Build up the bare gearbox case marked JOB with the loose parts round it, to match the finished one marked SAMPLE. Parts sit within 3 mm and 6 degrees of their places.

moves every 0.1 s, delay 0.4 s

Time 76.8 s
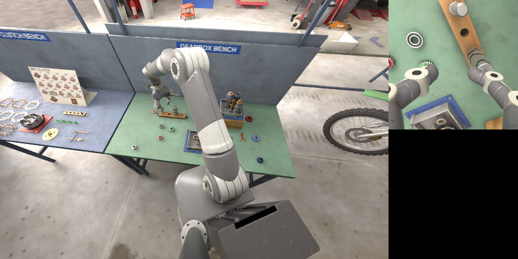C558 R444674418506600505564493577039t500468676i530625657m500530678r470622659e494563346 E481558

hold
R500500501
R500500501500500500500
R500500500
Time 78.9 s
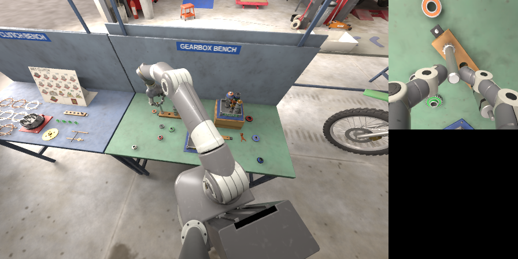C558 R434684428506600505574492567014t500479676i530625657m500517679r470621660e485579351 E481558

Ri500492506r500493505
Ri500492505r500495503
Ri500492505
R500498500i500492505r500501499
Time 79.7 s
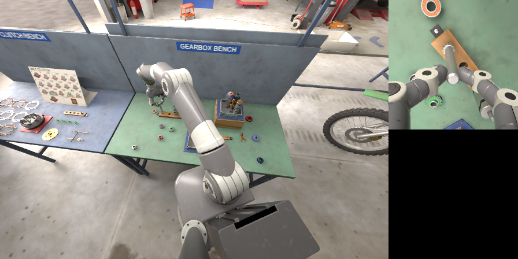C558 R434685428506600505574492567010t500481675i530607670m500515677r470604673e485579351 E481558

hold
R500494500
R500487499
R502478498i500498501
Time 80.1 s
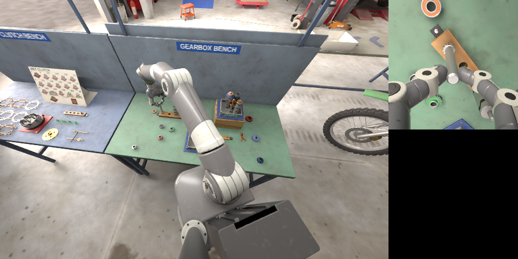C558 R434684428506600505574492567010t500481675i530597675m500515677r470603673e485579351 E481558

R504469497
R509469493
R517478485
R526487477500500500500
R534492470e527460484
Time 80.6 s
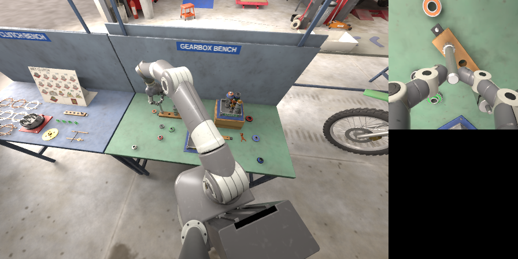C558 R434678427506600505574492567010t500481675i530595676m500515677r470603673e487573349 E481558

R539495466
R541496464
R540496464
R540496464
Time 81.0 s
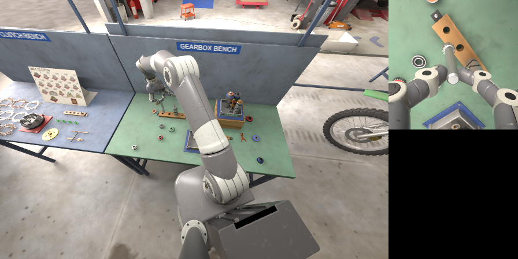C558 R443669420506600506574492567010t500481675i530595676m500515677r470603673e496557342 E481558

R540496465
R540496465
R540496465
R541496464
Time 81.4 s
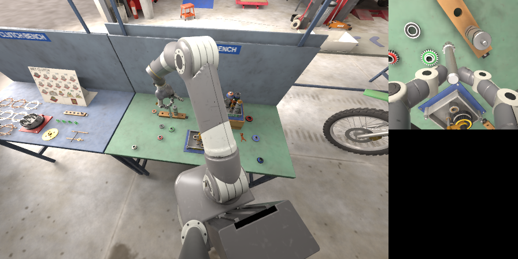C558 R461668404505600506574492567010t500481675i530595676m500515677r470603673e506542332 E481558

R541497465
R541499465e519484474
R539503468
R536509472
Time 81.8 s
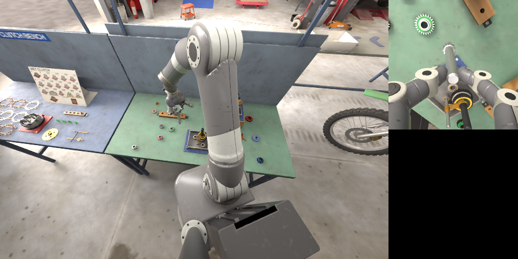C558 R478667388505600506574492567010t500481675i530595676m500515677r470603673e515531319 E481558

R529512479
R519510487
R511506493
hold
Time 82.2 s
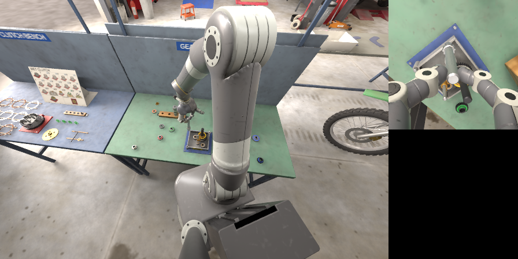C558 R496668373505600506574492567010t500481675i530595676m500515677r470603673e522525309 E481558

hold
hold
hold
hold
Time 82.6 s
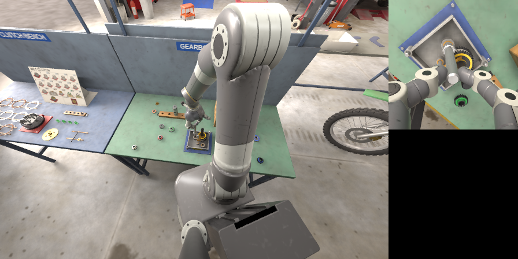C558 R504672368506600506574492567010t500481675i530595676m500515677r470603673e523525308 E481558

R500500499
hold
hold
hold
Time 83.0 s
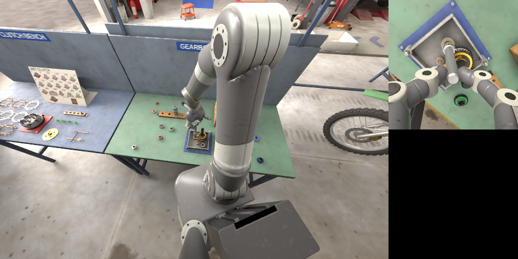C558 R504672368506600506574492567010t500481675i530595676m500515677r470603673e523525308 E481558

R501503500
R501508499
R501510499
R501509500
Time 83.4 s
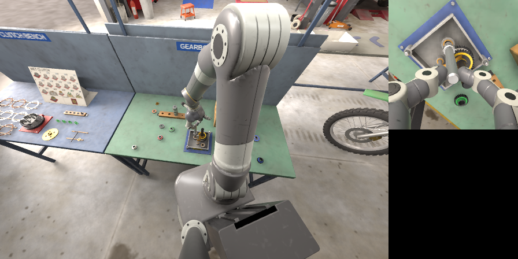C558 R504672368506600506574492567010t500481675i530595676m500515677r470603673e523525309 E481558

R500510500
R500512499
R500511500
R500508500
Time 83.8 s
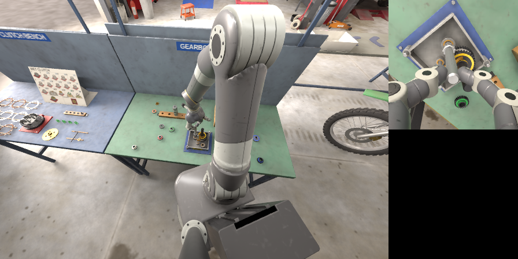C558 R504676368506600505574492567010t500481675i530595676m500515677r470603673e523527312 E481558

R500503500
hold
hold
R500501500t500515494m500479491
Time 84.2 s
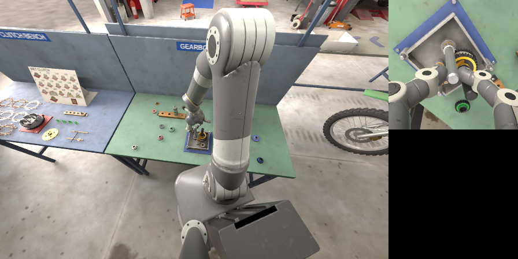C558 R504681368506600505574492567010t500481675i530595676m500515677r470603673e521529316 E481558

Rt500506500i500505498m500487496r500510494
Rt500478509i500515492m500515505r500508495
Rt500452509i500520488m500549507r500515490
Rt500437501i500520487m500570501r500517487
Rt500444494i500518487m500551499
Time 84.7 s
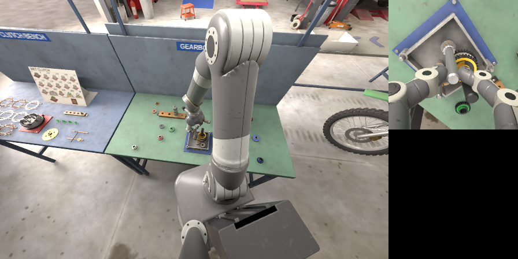C558 R504682368506600506574492567011t500481675i530595676m500515677r470603673e521529316 E481558

Rt500466492i500511492m500534493
Rt500482494i500506495m500516495
Rt500491496r500504496
R500499500t500499498m500499499r500503497
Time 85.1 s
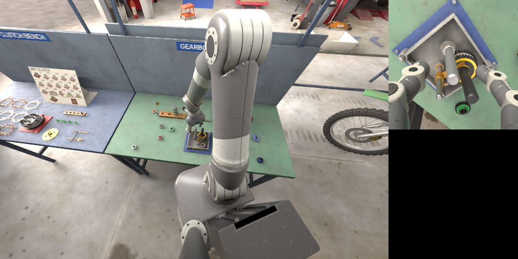C558 R504682368506600506574492567110t500434684i530616664m500567684r470618663e521529316 E481558

R500490500t500509499m500489500
R502480501500501500500t500510499m500489500
R509471503500504500500t500511499m500490499
R517467507500508500500t500508499m500490499
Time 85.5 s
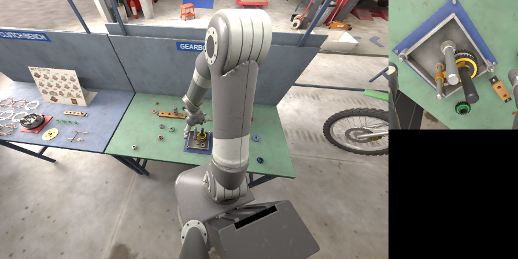C558 R504682368506600506574492567152t500410677i530624657m500590678r470622659e521529316 E481558

R527472512499513500500t500507499m500490499
R535479515499517500500t500506500m500489500
R539484517499518501500t500507500m500488500
R540485516499518501500t500507500m500487500
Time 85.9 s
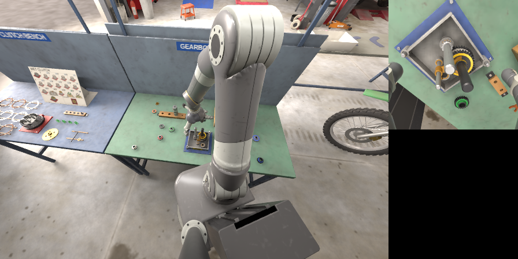C558 R507672369506600506577491564131t500421676i530625657m500576678r470622660e524524307 E481558

R540484516499519500500t500508500m500488500
R539484517500519500500t500508500m500495500
R538485517500519500500t500509500m500495500e512502504
R539485516499519500500t500509500
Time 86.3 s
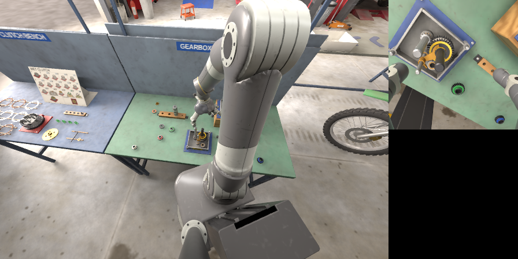C558 R522663375506600503590493542110t500429676i530625657m500562678r470622660e529523304 E481558

R540485516500518500500t500510500
R539485516500518500500t500499500m500496500r500503497
R538484516500518501500t500505500i500497503m500486499r500500499
R539484517500518501500t500502500i500500499m500501500r500503497
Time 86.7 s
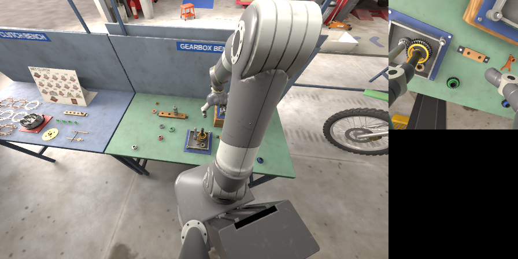C558 R539656382506600501599494514093t500437676i530625657m500553678r470622660e533524306 E481558

R539485517500519500500t500504499i500500499m500504500
R539486516500519500500t500501500i500501499m500504501
R539489516500518500500t500502500i500502499m500503500
R539492516501518500500
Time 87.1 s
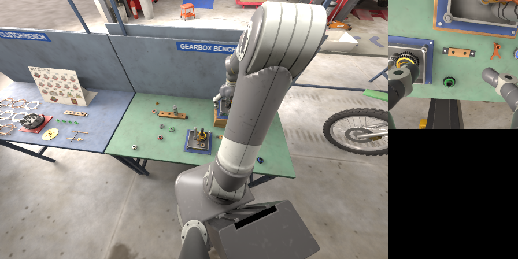C558 R557649389504600499599496486079t500442676i530624658m500545678r470619662e538526309 E481558

R539496516501518501500r500505496
R539499516501519501500
R539501516501519500500t500501500
R539501516501518500500
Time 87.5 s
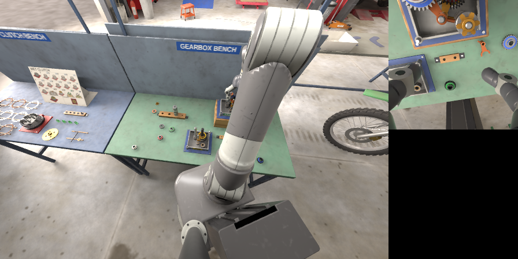C558 R574643396503600498591496458082t500445676i530625656m500550678r470620661e542529316 E481558

R539502516501518500500e520518519
R538507516501518500500
R534519513501516500500
R526532511501513500500
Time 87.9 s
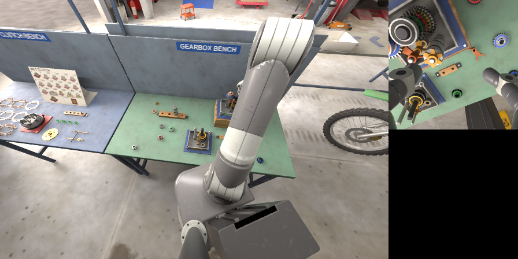C558 R591643403501600498575498434082t500446676i530625657m500551678r470624657e549536325 E481558

R519543508501509500500
R515550506501507499500
R513553505501506499500
R512554505501506500500
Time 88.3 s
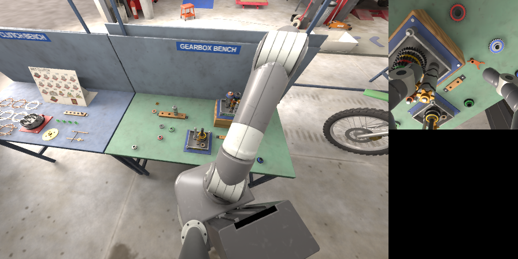C558 R607648410500600498556499417082t500446676i530625657m500551678r470625657e557547334 E481558

R512554505501506500500
R512554505501505499500e515531514
R509554504501504499500
R506551503502503499500
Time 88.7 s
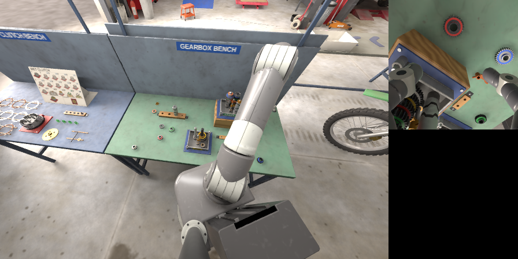C558 R614670412499600498546499411082t500446676i530625657m500551678r470625657e563559343 E481558

R503539502502502499500
R501526500
R500513500
hold
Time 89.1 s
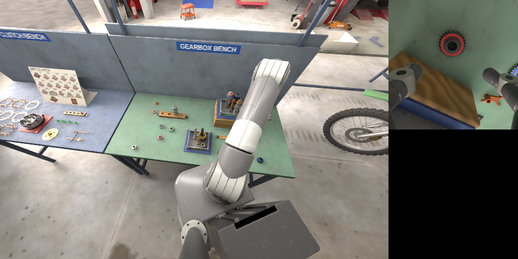C558 R619694414499600498539499408082t500446676i530625657m500551678r470625657e569574350 E481558

hold
hold
R499500500
hold
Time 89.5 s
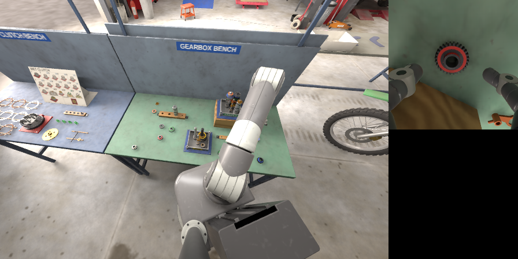C558 R620704415500600499537500407082t500446676i530625657m500551678r470625657e570578351 E481558

R499500500
hold
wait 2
R499507500t500505500m500495500
R500515500500501500500
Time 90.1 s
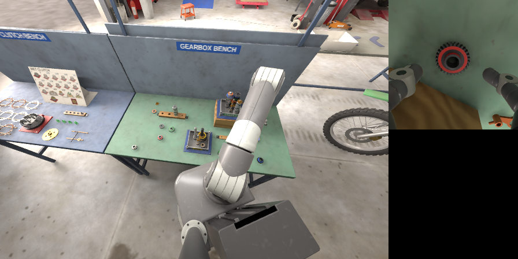C558 R619704415500600500538500407082t500446676i530625657m500551678r470625657e570578351 E481558

R500521500m500495499
R501523500500501500500t500505496m500495495
R500522499t500505495m500494493
R500519499t500505493m500495493
R500514500501501500500t500505493m500496493
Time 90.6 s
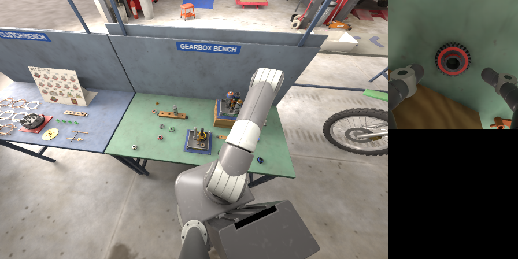C558 R619708415500600500537500407075t500449676i530625657m500548678r470625657e571581352 E481558

R500513498t500505492m500496492
R501512498t500505494m500496493
R501512497t500505496m500501501
R501512496t500504497
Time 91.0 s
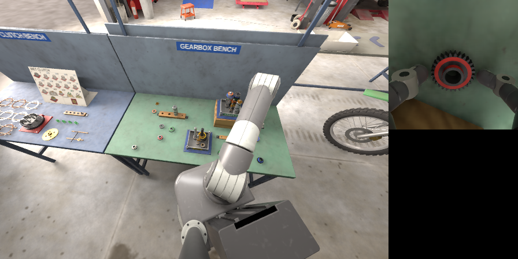C558 R619716415500600501536501407062t500455670i530625657m500540670r470625657e572586354 E481558

R501513496t500503497
R500514497t500502499m500501500
R500514498t500505504i500498502m500492498r500498502
R500514498t500511503i500494505m500483495r500494505
